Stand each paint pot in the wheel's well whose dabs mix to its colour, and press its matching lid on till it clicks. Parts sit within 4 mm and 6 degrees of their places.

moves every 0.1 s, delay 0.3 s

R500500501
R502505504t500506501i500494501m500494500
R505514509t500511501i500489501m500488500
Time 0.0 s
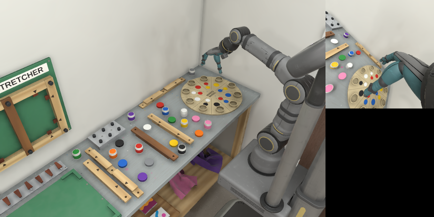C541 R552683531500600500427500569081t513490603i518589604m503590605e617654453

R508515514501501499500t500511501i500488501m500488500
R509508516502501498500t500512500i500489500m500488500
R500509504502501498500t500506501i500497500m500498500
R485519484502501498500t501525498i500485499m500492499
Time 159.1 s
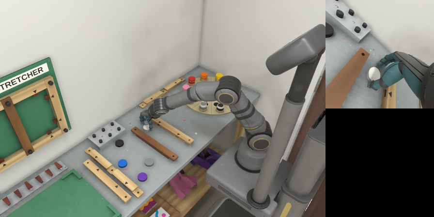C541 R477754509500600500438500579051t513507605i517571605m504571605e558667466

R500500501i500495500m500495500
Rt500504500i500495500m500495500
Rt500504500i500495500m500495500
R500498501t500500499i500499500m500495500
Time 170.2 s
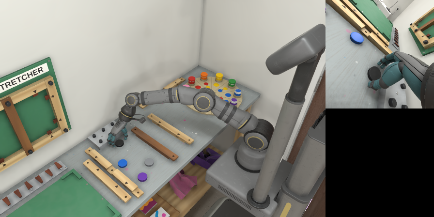C541 R447755482500600500422500438049t513508605i518571606m503570606e541694487

Rt500504500i500496500m500494500
Rt500504500i500495500m500494500
Rt500504500i500494500m500494500
R501498500t500499500i500494500m500500499
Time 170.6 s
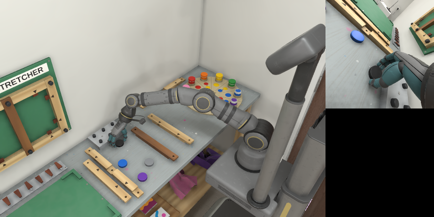C541 R447755482500600500422500438039t513513605i518567606m503563606e541695487

R502488501500502500500i500494500
R505476502500504500500t500506499i500497499m500497499
R515464507500507500500t501514498i499494498m500494499
R528459513500509500500
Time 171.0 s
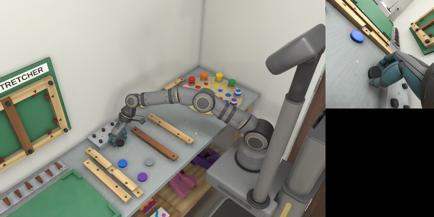C541 R447754482500600500421500438037t513512605i518561606m503561605e541694487

R542464519500511500500t501514498i500493499
R551473523500512500500t501515498i500492499m500494499
R557484525500512500500t501516497i500491498m500494498
R559491526500512499500t501518497i499489498m501493498
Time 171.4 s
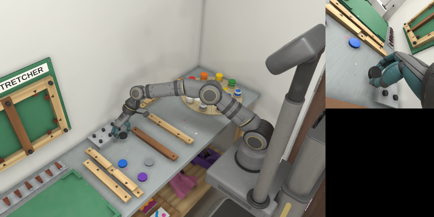C541 R455741486500600500415500447034t513514605i518561605m503560605e551680487

R560496527500512499500t501519496i499489497
R560498527500512499500m501493498
R560500527499512499500
R560500527499512499500
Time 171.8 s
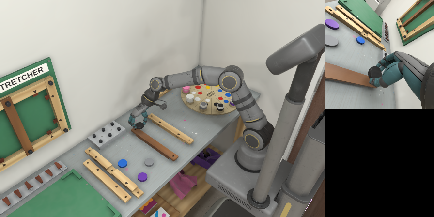C541 R475737496499600501408500460033t513515605i518561605m503560605e569665486

R560500527499512499500
R559500527500512499500
R559500526500512500500
R559500527500512500500
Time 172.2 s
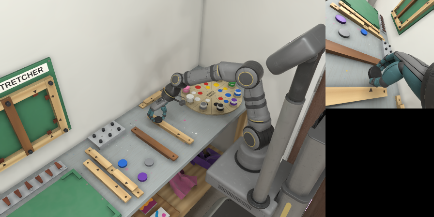C541 R496737506500600500403500475033t513514605i518561605m503560605e583658480

R559500527500512499500
R559500527500512499500
R559500527500512499500
R559500527500512500500
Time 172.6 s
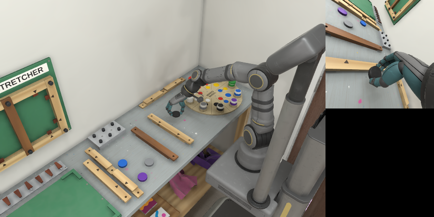C541 R518737516499600500400499490033t513514605i518561605m503560605e590655470

R559500527500512499500
R559500527499512499500
R559500527499512499500
R558500526500512500500
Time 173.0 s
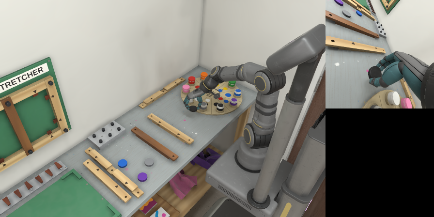C541 R539737527499600500400499505033t513514605i518561605m503560605e594654465

R557502526500512499500
R553505524500511499500t500517496i500491498
R538512518500509499500t500519496i500490498m500492497
R522517511t500517496i500491498
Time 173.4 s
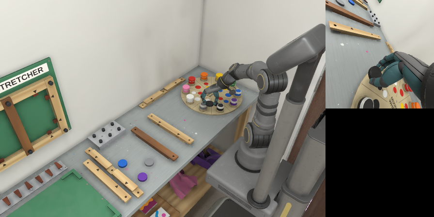C541 R560737536499600500402499520033t513514605i518561605m503560605e596654466

R508515504i499491498
R503508502500501500500m501493498
hold
hold
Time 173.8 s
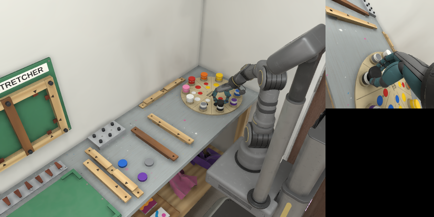C541 R570742542500600500404500528033t513514604i518561605m503560605e597654471

R499500500
hold
R499502501
R500504502
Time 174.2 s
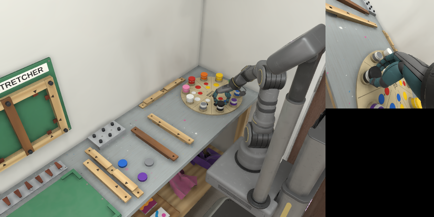C541 R570742542500600500404500529033t513514604i518561605m504560605e597654471

R501506502
R500506501
R500506500
R499505500t501516497
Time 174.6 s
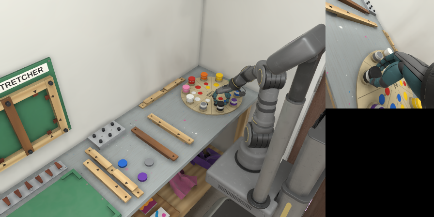C541 R570744542500600500404500529033t513514604i518561605m504560605e597655472

R500504500t500508499i500496499m500497499
Rt500499500i500501500m500501500
R500501501
Rt500498500i500502500m500502500
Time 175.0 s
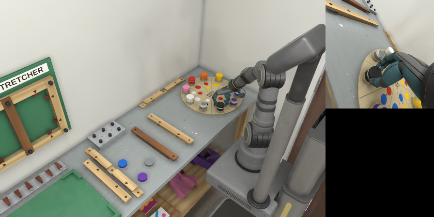C541 R570746542500600500404500529034t513514604i518561605m504560605e597655473

Rt500498500i500502500m500502500
Rt500497500i500503500m500503500
Rt500496500i500505500m500507500
Rt500498500
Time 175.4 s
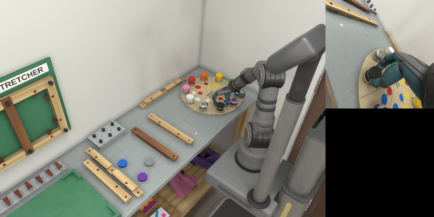C541 R570746542500600500404500529038t513512605i518563605m504562605e597655473

hold
Ri499502500
hold
hold
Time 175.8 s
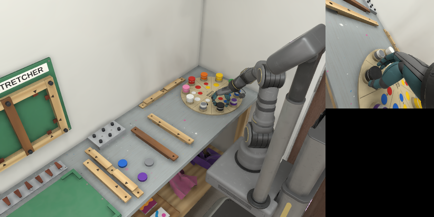C541 R570746542500600500404500529047t513509604i518569605m503569605e597655473

hold
hold
hold
R499500500
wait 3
R500494501
R501488500
R509488497
R516492493
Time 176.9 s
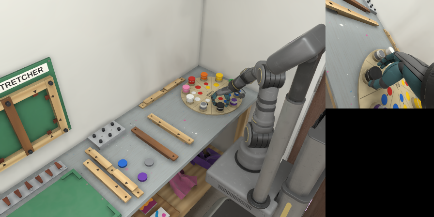C541 R570746542500600500404500529048t513509604i517569605m503569605e597655473

R519498492
R516502494
R510507497
R505511499
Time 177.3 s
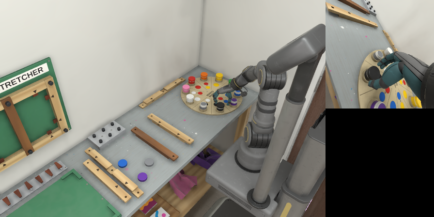C541 R574742540500600500404500529048t513509604i517569605m503569605e597654469

R501512500
R500513500
R500514500
hold
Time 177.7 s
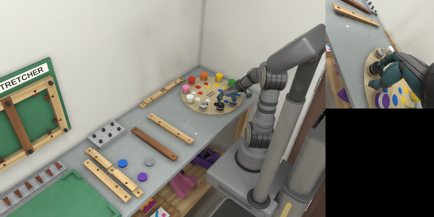C541 R577744539499600501404499529048t513509604i517569605m504570605e598654470

Ri501500501
Rm500499502
hold
R500510500
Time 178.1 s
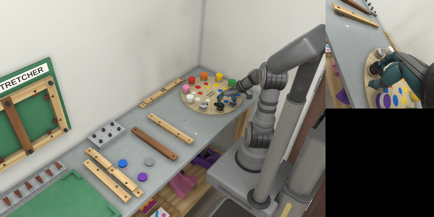C541 R577744539497600501404497529048t513509604i517569605m504570604e598654471

R499500500498499496500
R496489497498498496500
R483482487499494497500
R469479474500490498500t500498500i500503500m500503500
R457486464500487499500
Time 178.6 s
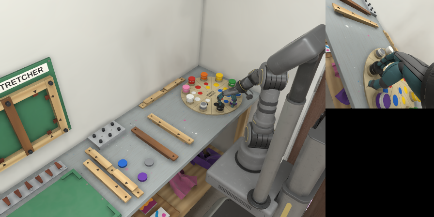C541 R577744539498600501404498528048t513509604i518569605m504569605e597654469

R452494460499485499500t500498500m500503499
R450499459499485500500
R450500458499485500500
R450500458500485500500
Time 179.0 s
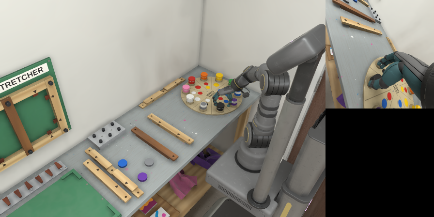C541 R566738529500600501401500516051t513508605i518572606m504571606e597654458

R450500458500485501500
R450500459500485501500
R450500459499485501500
R449500459499485500500e497500502
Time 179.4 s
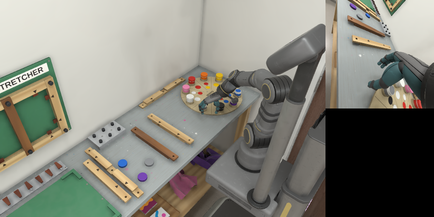C541 R549738513501600501400501497052t513507605i518572606m504572605e598655451

R449500458499485501500
R449500458499485501500
R449500458499485501500
R449500459499486501500
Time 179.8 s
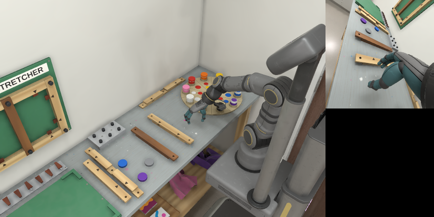C541 R531738498501600501402501479052t513507605i518572606m504572605e597655451

R449500459500486501500
R449499459500485501500
R449499459500485501500
R449501459499485501500
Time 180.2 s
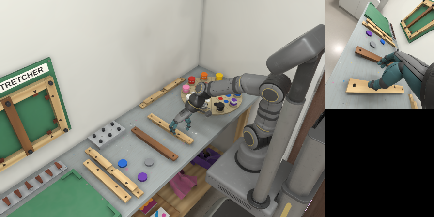C541 R513738481501600500408501461052t513507605i518572606m504572605e593654458

R449504460499485501500
R452514462499485501500
R458524467499485501500
R472530479500489501500
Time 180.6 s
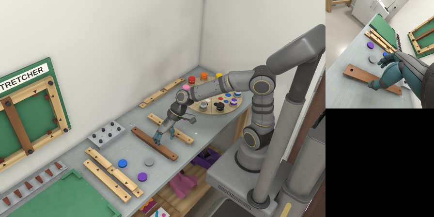C541 R496738466501600501417501444052t513507605i518572606m504572605e582656471

R486529491
R496520499
hold
hold
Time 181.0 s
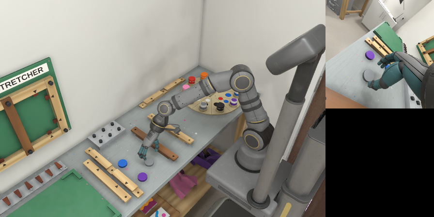C541 R483746454501600500427501431052t513507605i518572606m504572605e568663480

hold
hold
R501504502
R502509503
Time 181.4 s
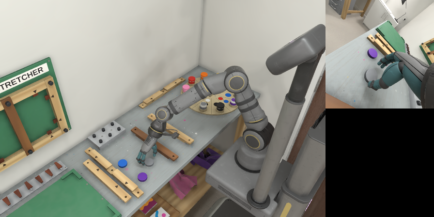C541 R483750454500600501427500431052t513507605i518572606m504572605e567664481

R502512502
R501511502t500503500i500498500m500497500
R501508501t500505500i500496500m500495500
R500505501t500505500m500495500
R500503501t500505500i500495500m500495500
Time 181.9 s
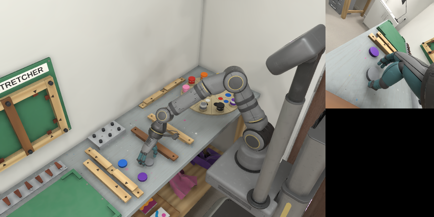C541 R483753454500600500427500431052t513507605i518572606m504572605e566665482

Rt500504500i500495500m500495500
Rt500504500i500495500m500495500
Rt500504500i500495500m500495500
Rt500504500i500494500m500495500
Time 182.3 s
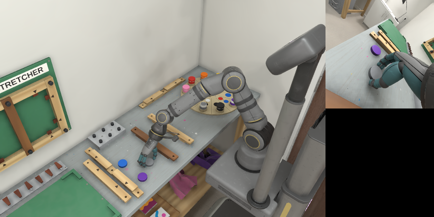C541 R483755455500600500427500431042t513512605i518567606m504566605e565666483

R501497501t500501500i500499500m500499500
R501488501499502500500t500508499i499496499m500499499
R503477504499505500500t501515497i499492498m500497499
R509465513500510500500t501519495i499489497m500495498
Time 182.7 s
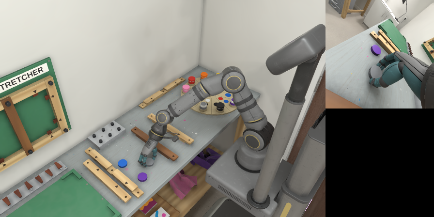C541 R483756455500600500427500431036t513514605i518563606m504562606e565666483

R518460523500514500500t501517496m500494498
R527464534500517500500t501518496i500487497m500492498
R533474542500518500500
R537484548500519500500
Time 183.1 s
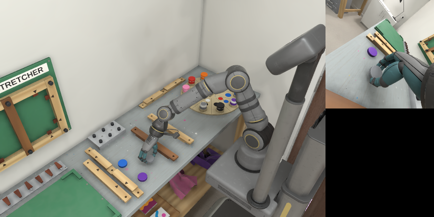C541 R485747457500600500422500437033t513516604i518563605m503562605e574660478

R538491550500519499500i499488498
R539495551500519499500
R539498551500518499500
R539499551500518500500
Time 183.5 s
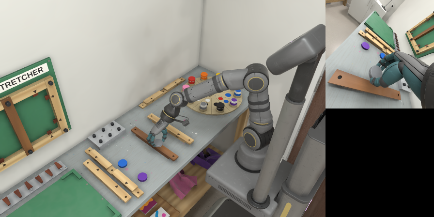C541 R496738473499600500410499457033t513516604i519562605m503561605e587655467

R539500551500518500500
R539500551500519500500
R539500551500519499500
R539500550500519499500
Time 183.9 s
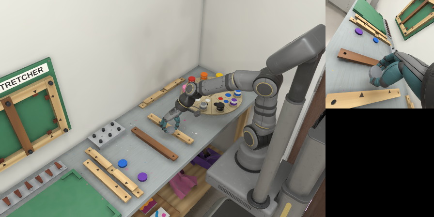C541 R510737491499600500402499478033t513516604i518562605m503561605e593654460

R539500550500518499500
R539500551500518500500
R539500551500518500500
R539500551501519499500
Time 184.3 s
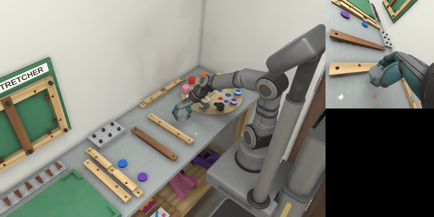C541 R523737510500600500400500502033t513516604i518562605m503561605e594654459

R538500551501519499500
R539502551500520499500
R537505549500519500500
R526513534500514500500
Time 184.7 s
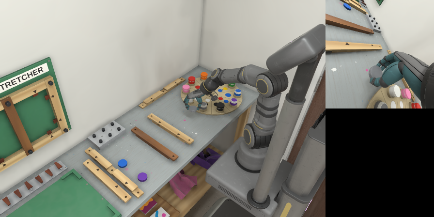C541 R537737528500600500403500525033t513516604i518562605m503561605e594654464

R513518517
R503515505
hold
hold
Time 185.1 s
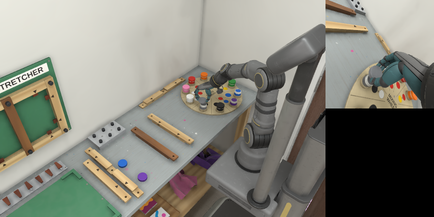C541 R548740544499600499410500544033t513516604i518562605m503561605e594655471

hold
R500500500
R501502499
R502504499
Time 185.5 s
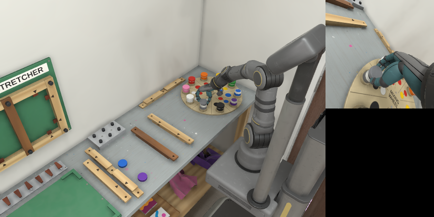C541 R548743544500600500411500545033t513516604i518562605m503561605e594655472

R502505499
R501506500
R500505500
R500505500t501516497i499489498m501494499
R500504500t500507499i499495499m500497499
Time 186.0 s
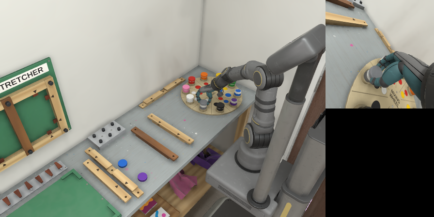C541 R549744544500600500411500545033t513516604i518562605m503561605e594655473

Rt500499500i500501500m500500499
Rm500501500
Rt500499500i500502500m500502500
Rt500498500i500502500m500502500
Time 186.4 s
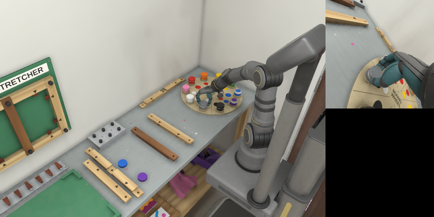C541 R549746544500600500411500545034t512515604i518562605m503561605e594655473

Rt500496500i500504500m500504500
Rt500495500i500505500m500506500
Rt500497500
hold
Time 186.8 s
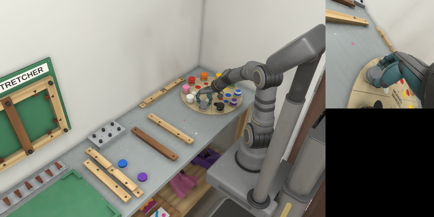C541 R549746544500600500411500545039t512513604i518565605m503564605e594655473

hold
hold
R500493501
R501488500m501500500
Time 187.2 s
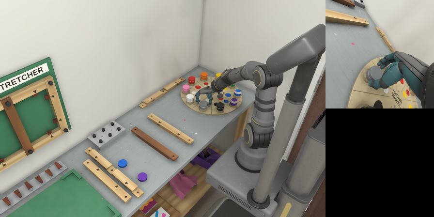C541 R549746544500600500411500545047t512510604i518569605m503569605e594655473

R508487495
R514492491
R517498490
R514502492
R509507496
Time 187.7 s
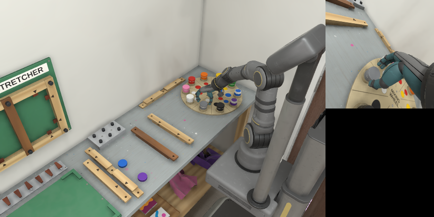C541 R551742543500600500411500545047t512509604i518569605m504569605e594654469

R504510498
R501513500
R501513500
R500514500i499499500
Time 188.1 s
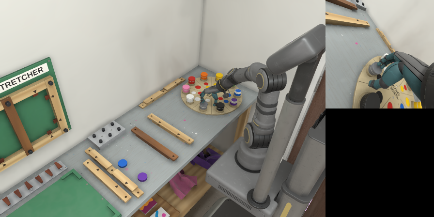C541 R555743540500600500411500545047t512509604i518569605m504569605e595654468

R500513500499500498500m499500501
R500512500m499500501
hold
Rm500500502
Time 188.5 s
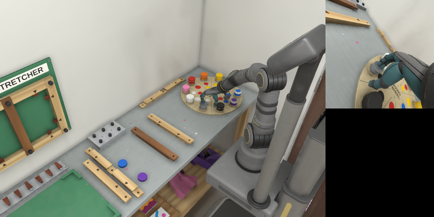C541 R555744540497600501411497545048t512509604i518570605m504569604e595654468

R501510500i500499501
R500499500
R497488498m500500502
R481481489m500500502
R464479478t500497500i500503500m500503500
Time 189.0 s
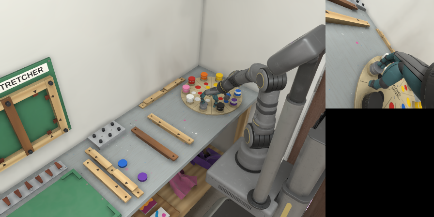C541 R555744540497600502411497545047t512509604i518570605m503569605e595654468

R449486471m500503499
R443494470e494500486
R441499470
R440500470
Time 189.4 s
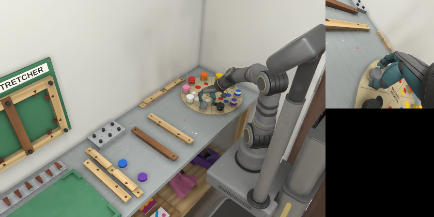C541 R547738535500600500411500545049t512508604i518570606m503571606e595654460

R440500470
R440499470
R441500468
R442500466
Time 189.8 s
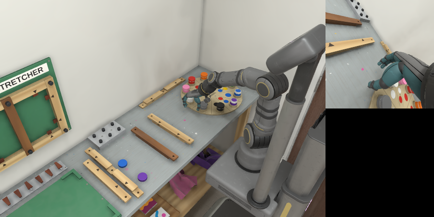C541 R527738523501600500411501545053t512507604i518572605m503572605e593654460

R444500463
R446499460
R450499456
R454500452
